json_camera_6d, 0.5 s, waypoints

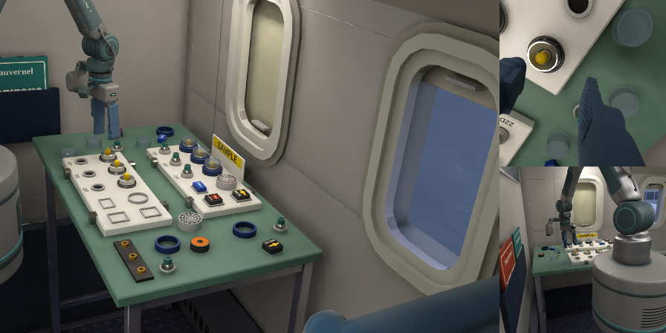R -432 -104 1753, -10 91 40, -73 -34 60, 58. Base. Camera 755, 9 -91 -41
{"arm": {"position": [-0.432, -0.104, 1.753], "rotation": [-0.678, 0.231, -0.697, -0.728, -0.341, 0.595], "gripper": 0.058}, "base": [0.000, 0.000, 0.000]}

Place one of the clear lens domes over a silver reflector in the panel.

{"arm": {"position": [-0.481, -0.120, 1.851], "rotation": [-0.869, 0.119, -0.479, -0.484, -0.403, 0.777], "gripper": 0.058}, "base": [0.000, 0.000, 0.000]}
